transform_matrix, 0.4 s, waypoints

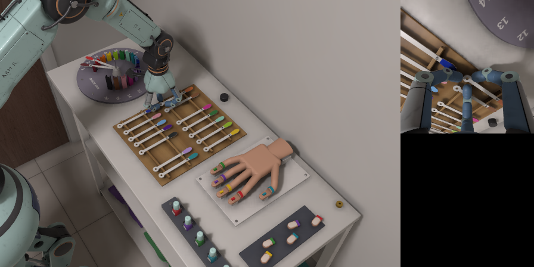R 526 86 816, 0 0 -100, 97 22 1, 19, tips 0 -18 133, 15 9 133, -15 9 133. Base. Camera 78 -766 1829, 37 52 -77, 82 -57 0
matrix: -0.224 0.974 0.005 0.526 0.974 0.224 0.003 0.086 0.002 0.005 -1.000 0.816; gripper: 0.019; thumb: 0.000 -0.018 0.133; index: 0.015 0.009 0.133; middle: -0.015 0.009 0.133
base: 0.000 0.000 0.000

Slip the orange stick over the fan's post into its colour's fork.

gripper: 0.003; thumb: 0.000 -0.009 0.132; index: 0.007 0.004 0.132; middle: -0.007 0.004 0.132
